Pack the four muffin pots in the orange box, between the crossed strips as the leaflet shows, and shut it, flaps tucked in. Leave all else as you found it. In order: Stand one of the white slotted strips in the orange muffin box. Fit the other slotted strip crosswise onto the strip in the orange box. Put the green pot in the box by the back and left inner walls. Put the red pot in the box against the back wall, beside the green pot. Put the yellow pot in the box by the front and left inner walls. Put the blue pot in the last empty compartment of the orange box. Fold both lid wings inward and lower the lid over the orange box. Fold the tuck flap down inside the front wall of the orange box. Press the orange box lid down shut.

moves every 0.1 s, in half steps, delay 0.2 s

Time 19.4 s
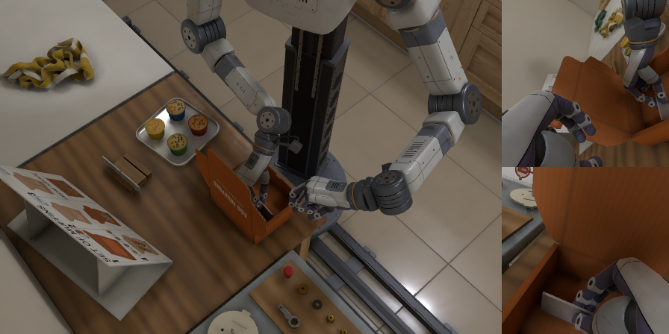C558 R508836429518592465422491438000t516540624i524554626m507553625r490543556l478542551e471780528 L534790398456589485580530448024t515473625i524434625m506434625r490460566l478461560e621764453

hold
Rt500498500i500503500r500500501
Rr500499502l500500503
Ri500500499r500498506l500499504
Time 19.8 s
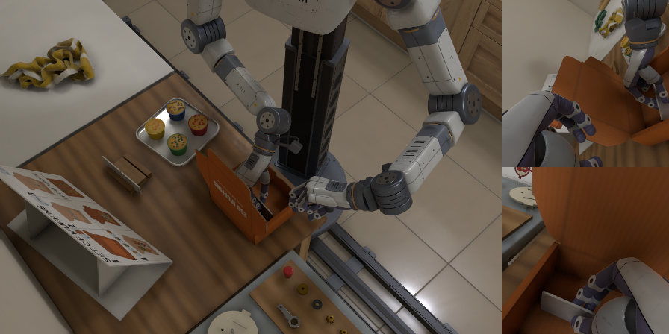C558 R508836429518592465422491438006t516536625i524557626m507556625r490543556l478542551e471780528 L534790398456589485580530448024t515473625i524434625m506434625r490460566l478461560e621764453

Rm500501500r500499504l500499503
Rr500497504l501498505
Rr500498504
hold
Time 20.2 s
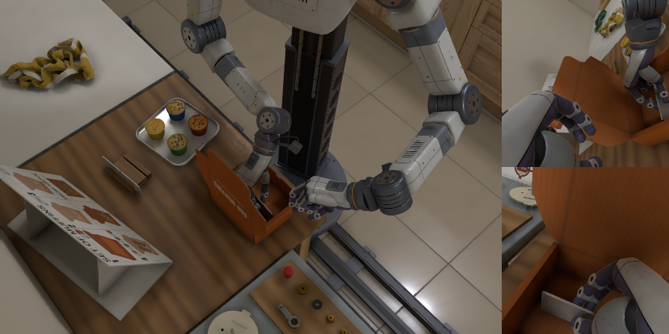C558 R508836429518592465422491438007t516536625i524558625m507557625r490541560l478541554e471780528 L534790398456589485580530448024t515473625i524434625m506434625r490460566l478461560e621764453

Rl500500502
Rr500501501
Rr500501501
Rr500501501
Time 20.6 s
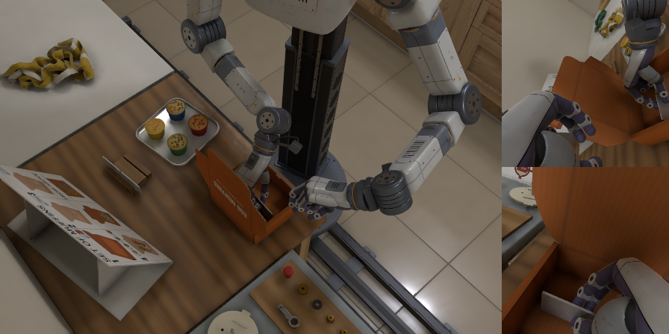C558 R508836429518592465422491438007t516536625i524558625m507558625r490539564l479539559e471780528 L534790398456589485580530448024t515473625i524434625m506434625r490460566l478461560e621764453

hold
Rt499493500i500508500m500507500r500500501
hold
Ri500506500
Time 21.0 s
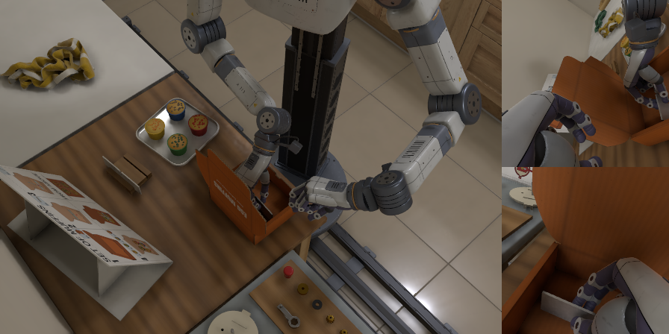C558 R508836429518592465422491438008t516536625i524558625m507558625r490540565l478539560e471780528 L534790398456589485580530448024t515473625i524434625m506434625r490460566l478461560e621764453

hold
hold
hold
R500486500
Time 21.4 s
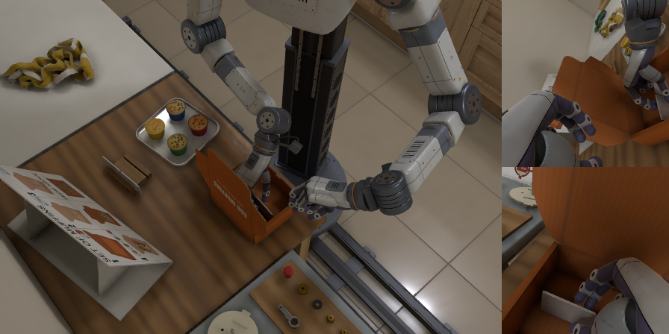C558 R508836429518592465422491438021t515529625i524565625m507565625r490540566l478539560e471780528 L534790398456589485580530448024t515473625i524434625m506434625r490460566l478461560e621764453

R500462500
R500436500
R497424503e489498503
R483426516e473498513
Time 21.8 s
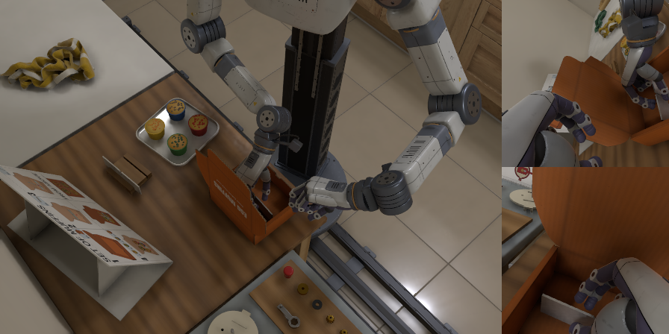C558 R508833429518592465422491438022t515529625i524565625m507565625r490540566l478539560e471780529 L534790398456589485580530448024t515473625i524434625m506434625r490460566l478461560e621764453

R458440536501498498500e452494536
R436458556e433490559
R421474571499496496500e419480576
R415486577499496496500e413470585
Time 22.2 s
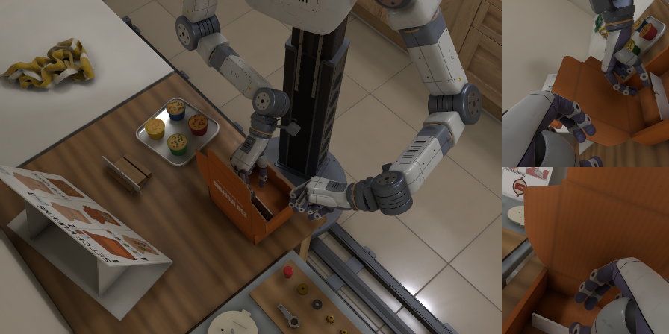C558 R505819432518592465422492437022t515529625i524565625m507565625r490540566l479539560e465780532 L534790398456589485580530448024t515473625i524434625m506434625r490460566l478461560e621764453

R412490579499494496500e408458588
R413492575499496496500e411446584
R413494575497496495500e411436584
R410498574497496495500e414424581
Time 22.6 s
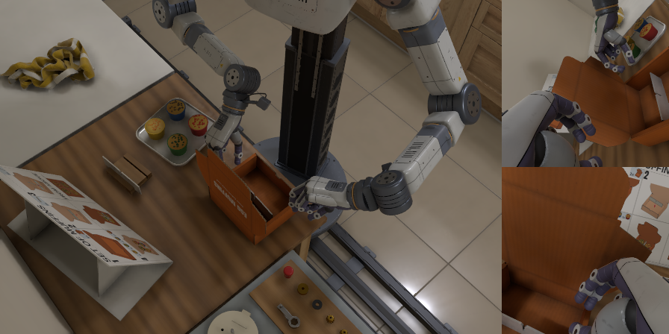C558 R490815445521591465424493436022t515529625i524565625m507565625r490540566l479539560e449774548 L533790398456589485580530448024t515473625i524434625m506434625r490460566l478461560e621764453

R407502569499494496500e416416573
R401502554499494496500e421410556
R392508535499494496500e428412539
R387510515499496496500e437422521
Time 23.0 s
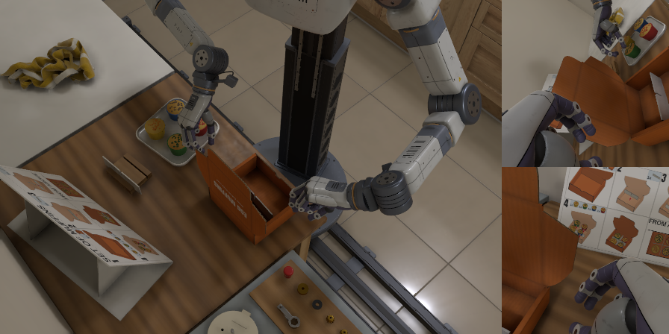C558 R473814460525590465426495433022t515529625i524565625m507565625r490540566l479539560e431760564 L534790398456589485580530448024t515473625i524434625m506434625r490460566l478461560e621764453

R384512497499496496500e446434505
R385512487499496496500
R384514483499496496500
R384514483499496496500
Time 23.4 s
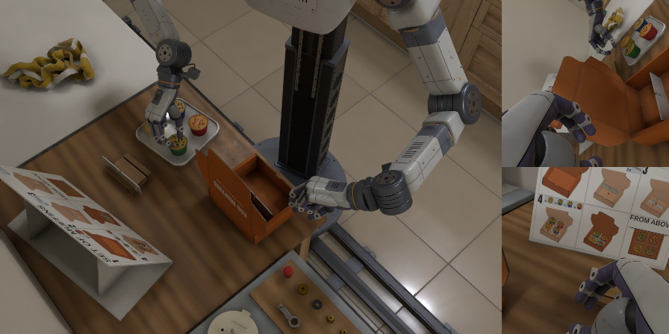C558 R449816465530589466428497430022t515529625i524565625m507565625r490540566l479539560e418744569 L534790398456589485580530448024t515473625i524434625m506434625r490460566l478461560e621764453

R384512483499496496500
R386512483499496496500
R388514484499496498500
R404518486499496498500
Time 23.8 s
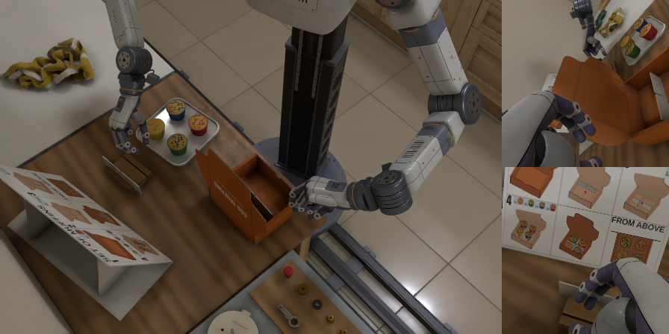C558 R426818462534588466431499428022t515529625i524565625m507565625r490540566l479539560e411736566 L534790398456589485580530448024t515473625i524434625m506434625r490460566l478461560e621764453

R434524491
R464522496
R488514499
R498504501500500500500
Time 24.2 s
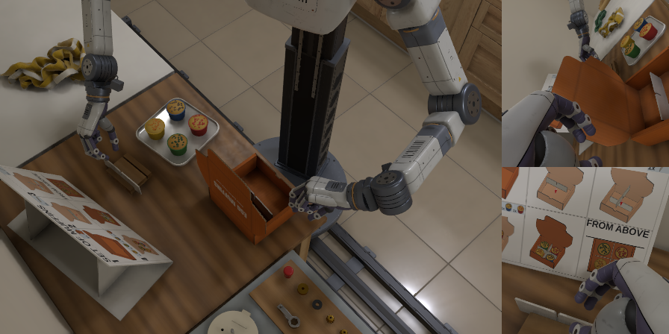C558 R407822459537587466432500426022t515529625i524565625m507565625r490540566l479539560e407732560 L533790398457589485580530448024t515473625i524434625m506434625r490460566l478461560e621764453

hold
hold
R509518492500498500500t500503500i500497500m500497500
R515534486t501506499i499499500m499498500r500500499
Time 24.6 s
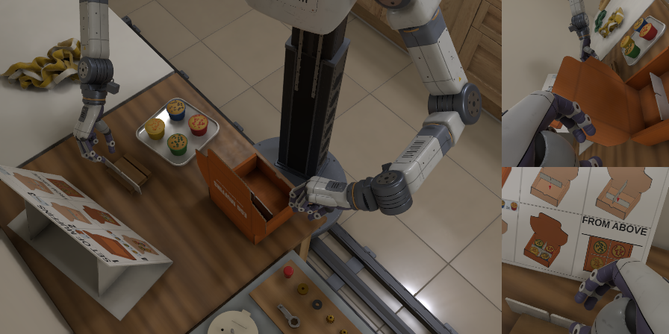C558 R405824459537587466433500426022t515529625i524565625m507565625r490540566l479539560e407732559 L534790398456589485580530448024t515473625i524434625m506434625r490460566l478461560e621764453

R520544481500498500500t500502500i500498500r499500500
R517540484m500499500
R515536486
R512530489i500499500
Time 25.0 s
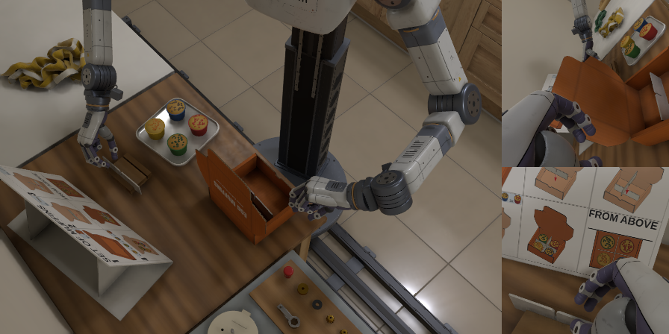C558 R407829457538586467433500425016t515533624i523564625m506563625r490540566l478539560e408737556 L534790398457589485580530448024t515473625i524434625m506434625r490460566l478461560e621764453

R508518494r501500500
hold
hold
hold
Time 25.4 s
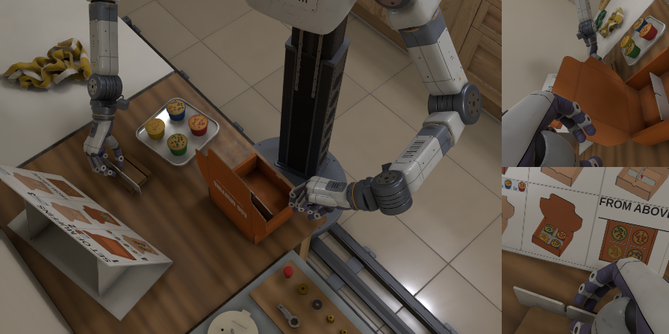C558 R410835454538586467434500425016t515531625i524562625m507562625r490540566l478539560e411743553 L534790398457589485580530448024t515473625i524434625m506434625r490460566l478461560e621764453

Rt500506500i500496500m500495500
hold
Rt500506500i500496500m500495500
Rt500506500i500495500m500495500
Rt500505500m500495500
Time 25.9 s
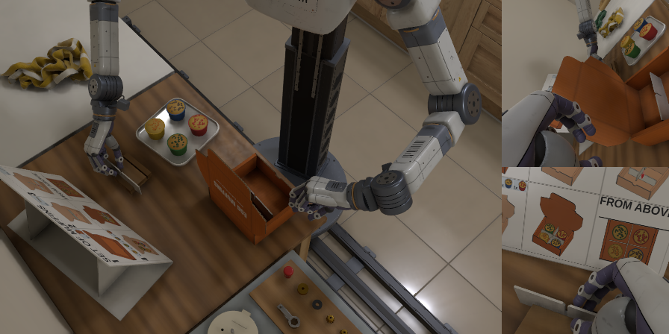C558 R410835455537587467434500425009t515535625i524559625m507558625r490540566l478539560e411743554 L534790398456589485580530448024t515473625i524434625m506434625r490460566l478461560e621764453

Rt500505500i500495500m500495500
Rt500502499i500495500m500500499
Rt500506498i499499499m499498498
Rt501511496i499498498m499496497r500501498l500500498
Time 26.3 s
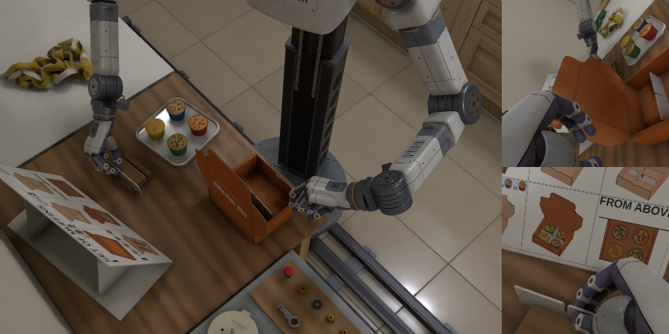C558 R410835455537587467434500425000t515539625i524555626m507554626r490540566l478539560e411743554 L534790398456589485580530448024t515473625i524434625m506434625r490460566l478461560e621764453

Rt502515495i498496498m499493498r500500497l501500497
R500496500t502513495i499495498 L499500502499500502500
R500478500m500493497r500500497l501501497 L493500508501502504500
R500456500t501512496i499494498r500500497 L484498518502504509500
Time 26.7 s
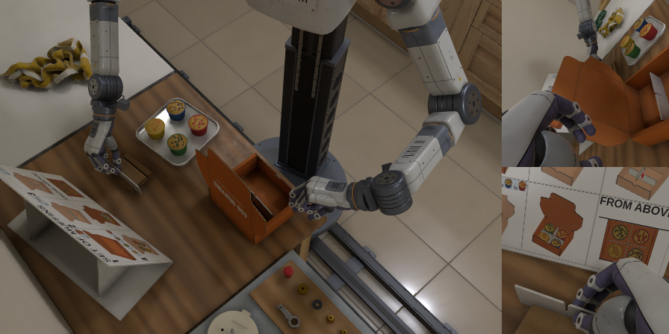C558 R410835455537587467434500425000t515541625i524555625m506555625r490540565l478539559e411743554 L534790398456589485580530448024t515473625i524434625m506434625r490460566l478461560e621764453

R500440500l500500498 L475498530500504513500
R504436501501500498500m499494497r499500497l500500498e474448511 L468498539500504515500
R517432507502502492500e473442513 L464498544501506517500
R533430514503508482500r500501497l500501498e477440520 L461496547500506521500
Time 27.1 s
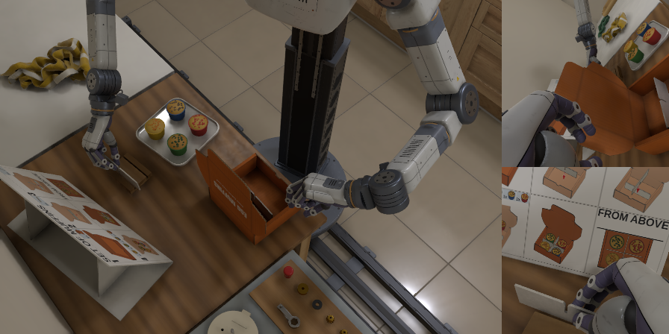C558 R410828455537587467433500425000t515541625i524554625m507554625r491540561l479540555e409738556 L531790401451586486577535447024t515473625i524434625m506434625r490460566l478461560e620766455

R561440526505514468500 L461494549500504521500
R581450536509518457500 L463490549501504523500
R594458542512518451500r499501499l500501498 L463486549501504523500
R596458543515518450500 L463486549501504523500
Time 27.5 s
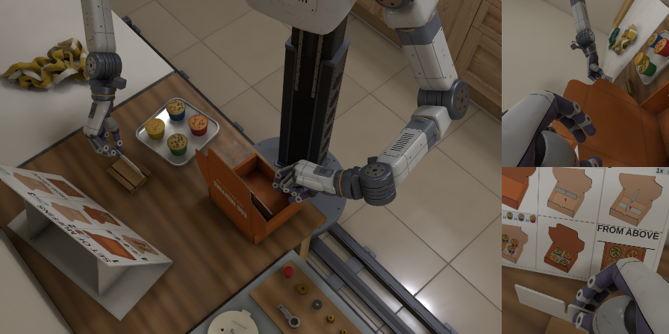C558 R417814457545583466430509429000t515541625i524554625m506554625r490541558l479541553e405727560 L523789410440579488570544444024t515473625i524434625m506434625r490460566l478461560e617769462

R596458543517516451500 L463484548501502523500
R596458543517516451500r500501499 L464480546501500523500
R596458541518514451500 L466476546501498525500
R597458539520514447500 L466474546501498525500
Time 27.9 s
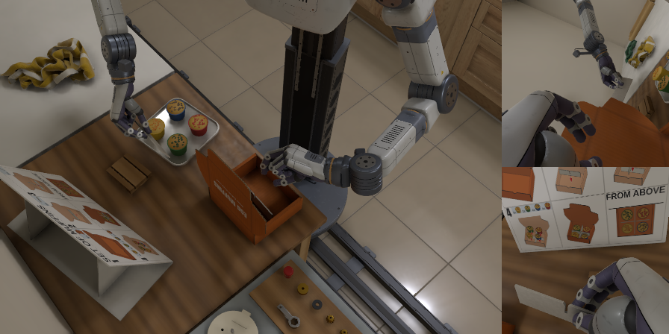C558 R436805466566567466430539441000t515541625i524554625m506554625r490542557l478542551e404720565 L515786420428569490561555443024t515473625i524434625m506434625r490460566l478461560e613773470

R591454525516516444500 L468470545500496527500
R584450506511518443500 L469466543500496527500
R569446478505522441500 L469464541502494528500
R558444459498524441500 L470462537502492528500e482504549
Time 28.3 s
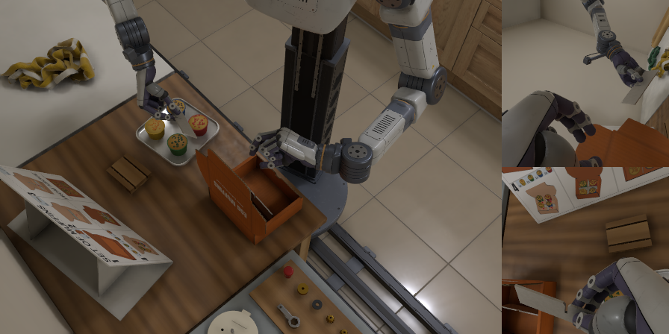C558 R456796473582545465443568455000t515541625i524554625m506554625r490542556l478542551e403715567 L507780429417555489551565444024t515473625i524434625m506434625r490460566l478461560e608775480

R550446450497524441500 L473458536502490528500e493500544
R545452453494522442500 L478456533502488528500e501496538
R540458457495520444500 L481456528503488526500e503494534
R537462461497518447500 L485460523501488523500e502494530
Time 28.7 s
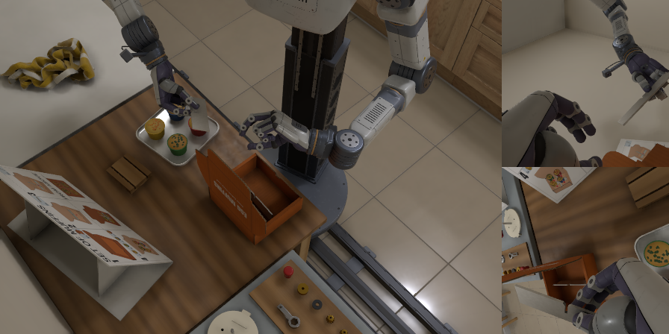C558 R468783466587511452468587462000t515541625i524554625m506554625r490542556l478542551e403718565 L501772437409539485541575448024t515473625i524434625m506434625r490460566l478461560e605776490

R538462463497514447500 L489462518502488521500e501494525
R538462461494514444500 L492464514503488520500e504494522
R533464464495512446500 L492468512502490515500e505494518
R527470471496510455500 L495476509501492511500e505496512
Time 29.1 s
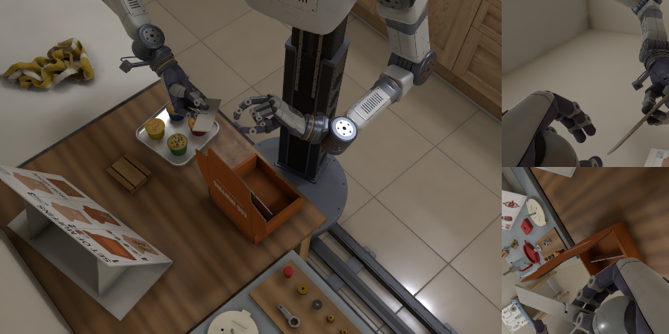C558 R475774458579479442497593462000t515541625i524554625m506554625r490542556l478542551e407729564 L498763441406524477532581452024t515473625i524434625m506434625r490460566l478461560e605775496

R516480480498506472500 L496486505502494509500e502498507
Le501500504
R501498498499500496500
L500500500
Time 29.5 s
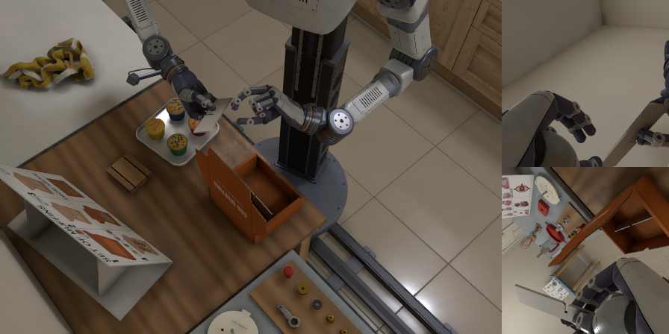C558 R481767452564455438522588459000t515541625i524554625m506554625r490542556l478542551e416744566 L497757443405516472528585455024t515473625i524434625m506434625r490460566l478461560e606774499

hold
hold
hold
B501503496
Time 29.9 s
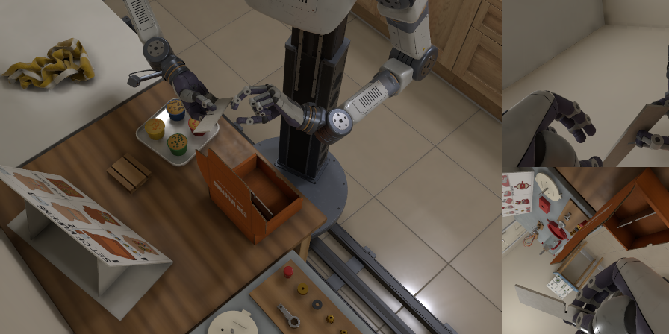C558 R481767452563454438524588459000t515541625i524554625m506554625r490542556l478542551e417744566 L497757443405515471528585455024t515473625i524434625m506434625r490460566l478461560e606774499

B504511483
B509524466
B513536449
B514545437
B513550431
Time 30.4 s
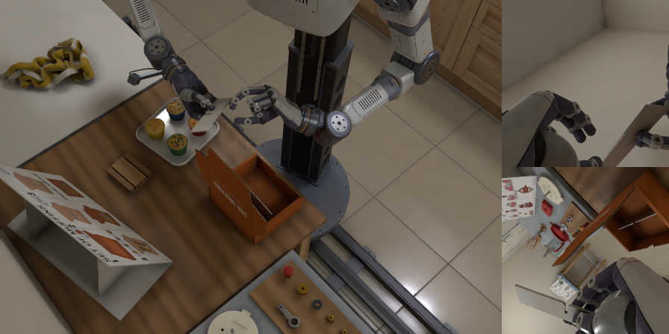C558 R479767452561453436522588457000t515541625i524554625m506554625r490542556l478542551e422744568 L495757442404516476526585453024t515473625i524434625m506434625r490460566l478461560e608774493

Rt500512496m500495498r500501500 B511551431
B508546437
B504538447
B501526464
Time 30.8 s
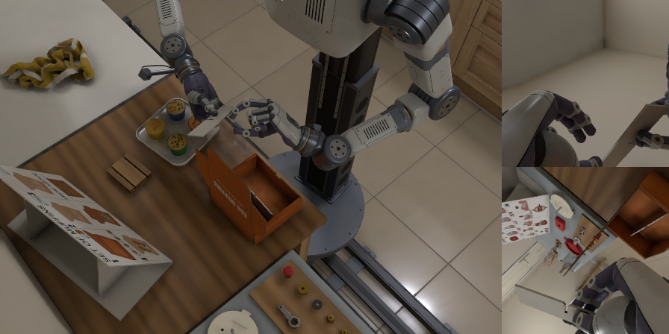C558 R482767448550454426515588455000t515541625i524554625m506554625r490542556l478542551e446744574 L495757436402515491518585450024t515473625i524434625m506434625r490460566l478461560e615774465

B500513483
R497500503
hold
hold
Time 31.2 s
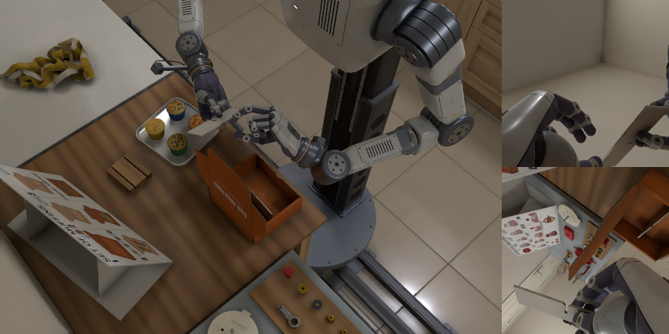C558 R484767447539454420508588453000t515541625i524554625m506554626r490543556l478542551e463744577 L496757433401515505510585448024t515473625i524434625m506434625r490460566l478461560e618774449

R500500500
hold
hold
hold
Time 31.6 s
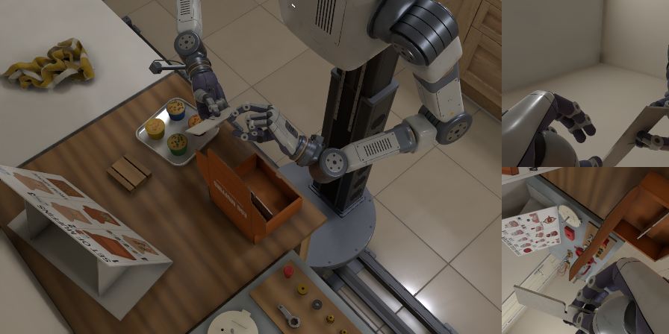C558 R483767447539454420509588453000t515541625i524554625m506554626r490543556l478542551e462745577 L495757434401516505511585448024t515473625i524434625m506434625r490460566l478461560e618774450

hold
L474504503501502498500t500496500i500502501m500504500e488508476
L453508503503502497500t500495500i500503501m500505500e474514455
L441510503503502497500i500504500e461518455
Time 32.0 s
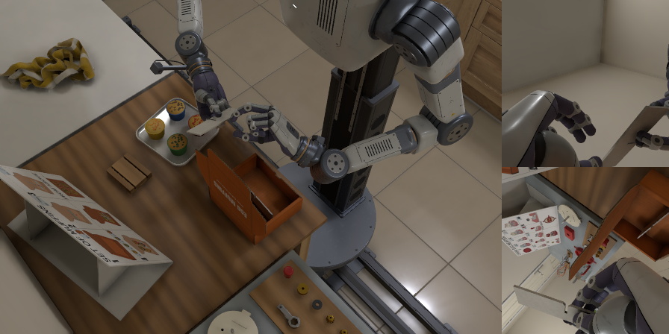C558 R484767447539454420509588453000t515541625i524554625m506554626r490543556l478542551e462745577 L496757433401515505511585448024t515473625i524434625m506434625r490460566l478461560e618774450

L443510504501502496500t500496499m500502499
L449508504t500499500i500502500m501500500e460512474
L462508503i500501500e474506469
L479504502e486502477
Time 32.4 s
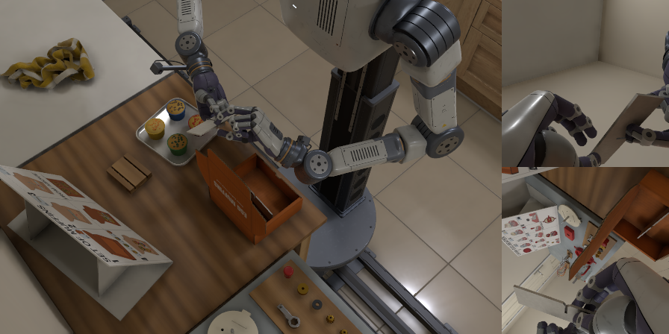C558 R484767447539454420509588453000t515541625i524554625m506554626r490543556l478542551e462745577 L486759434402517507512585449014t515468624i524438625m506439625r490460566l478461560e611777442

L494502500e496502491
Lm499500500e501500498
hold
hold
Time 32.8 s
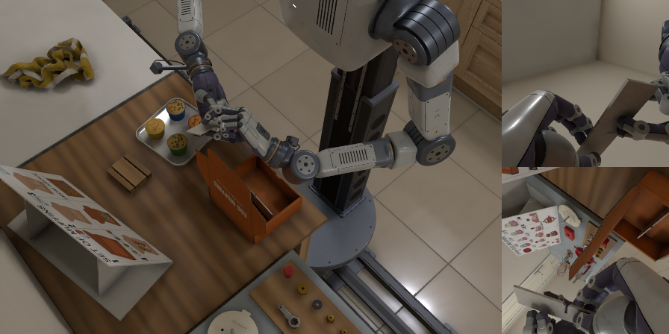C558 R484767447539454420509588453000t515541625i524554625m506554626r490543556l478542551e462744577 L480760435402518507512585449014t515468624i524439625m507438625r490460566l478461560e607778438

Lt500495500i500505500m500505500
hold
Lt500495500i500505500m500505500
Lt500495500i500506500m500505500
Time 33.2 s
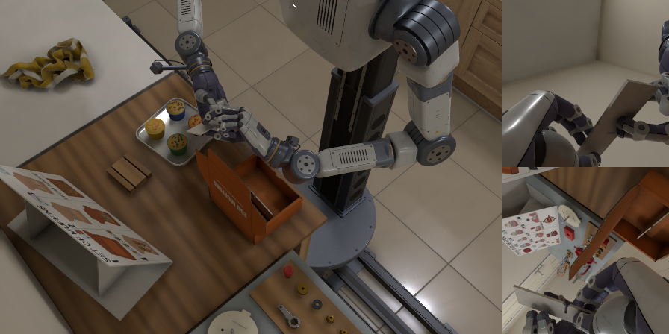C558 R484767447539454420509588453000t515541625i524554625m506554626r490543556l478542551e462744577 L480760435402518507512585449012t515467625i524440626m506439626r490460566l478461560e607778438

Lt500495500i500505500m500505500
Lt500495500i500505500m500505500
Lt500496498i499502499m500501499
Lt501491496i498504498m500503497r500500498l501500498
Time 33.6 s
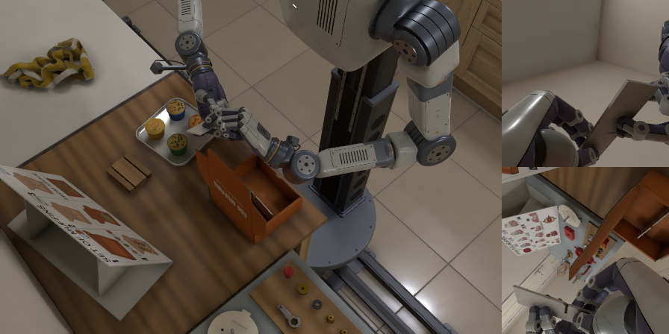C558 R484767447539454420509588453000t515541625i524554625m506554626r490543556l478542551e462744577 L480760435402518507512585449001t515462625i524446626m506446626r490460566l478461560e607778438

Lt501487495i498505497m500504497r500500497
Ll501500497
Li499506498m499505498r500500497
Rt501509497i499495498 Lr500500497l500500498
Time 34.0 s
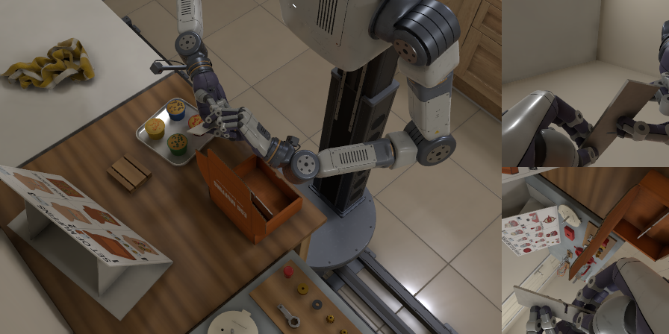C558 R484767447539454420509588453000t514541625i524554625m506554626r490543556l478542551e462744577 L480760435402518507512585449000t515460624i524447626m507446625r490460564l479461558e607778438

Rt500503499i500498499m500498499 Lm499506497r500500497l500500498
Rt500499500i500501500m500501500
Rt500497500i500503500m500504500 Lr500500497l500499498
Rt500495500i500505500m500505500
Rt500486499i500513500m500512500r500498503l500498504 Lr500499498l500499498
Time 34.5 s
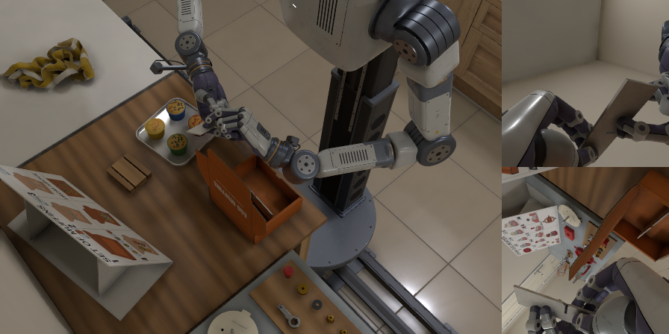C558 R484767447539454420509588453001t515539625i524555625m506555626r490543556l478542551e462744577 L480760435402518507512585449000t515460624i524447626m506446625r490460560l479460555e607778438

Rt500489499i500509500m500509499r500497504l500499503
Rt500493500r500498506l501498506
Rl500499503 Lm500505498r499499499l500499498
Rl500500503
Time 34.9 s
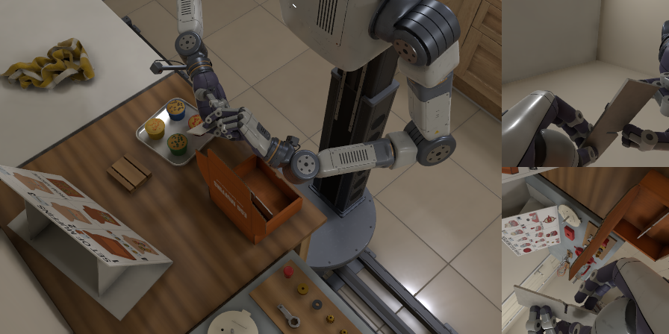C558 R484767447539454420509588453023t515528624i524566625m506566625r490541560l478540554e462744577 L480760435402518507512585449000t515460624i524447626m506446625r491459558l479459552e607778438

Rr500500502l500500502
Rr500500502 Lr500499499
R499502504r500500502
R489512524r500500502l501500501
R476526547499500502500 L502500501
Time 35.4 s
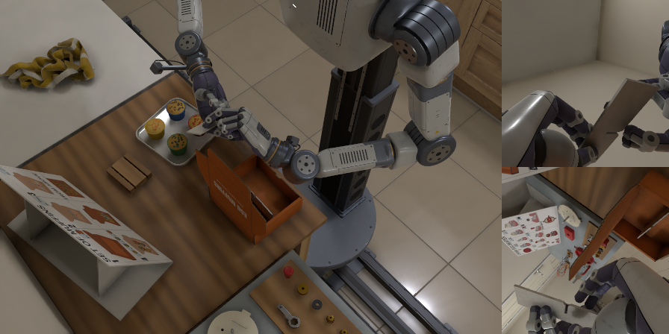C558 R484767447539454420509588453025t515527625i524566625m506566625r490540564l478539558e462744577 L480760435402518507512585449000t515460624i524447626m506446625r490458556l478458551e607778438

R466540567499498510500e547494545 L514498502
R461546570498496520500l500500501 L527496506
R464542552497492539500 L540498505497502497500
R471530527494488555500 L544504507492504491500
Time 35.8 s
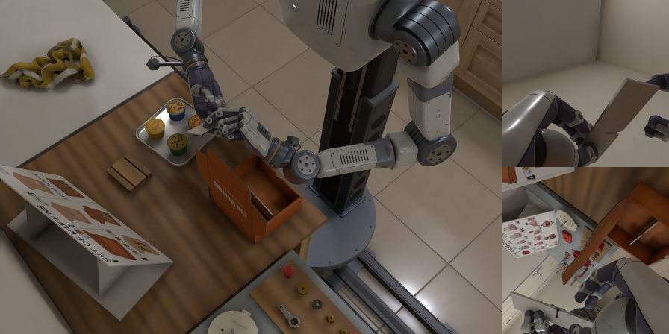C558 R480771455540455421507588453025t515527625i524566625m506566625r490540566l479539559e468743582 L481760435402518507512585449000t515460624i524447626m506446625r490458556l478458551e608778438

R476524512494486563500 L537514502486508485500
R477522506495484565500 L525522499480512482500
R479520506496484563500 L515526498479514479500e523476413
R481520507496484563500 L515526500478512477500e518472409
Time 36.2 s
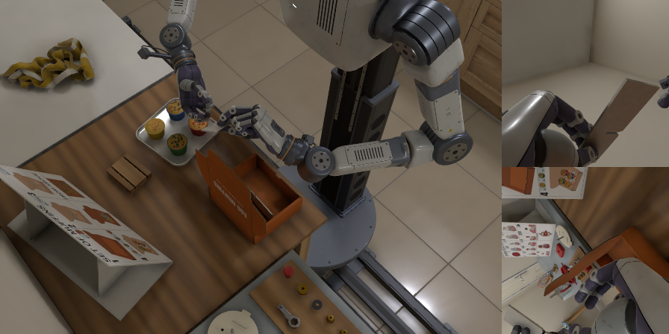C558 R474779463559469426481584450025t515527625i524566625m506566625r490540566l479539560e470742585 L489761436403524508515582444000t515460624i524447626m506446625r490458556l478458551e617775435

R481520509496482563500 L515528500478512475500e516468411
R481518507496480563500 L516528501478510475500e510468415
R483518508497480562500 L516528501478510477500
R484520506497480562500 L516528503476508476500
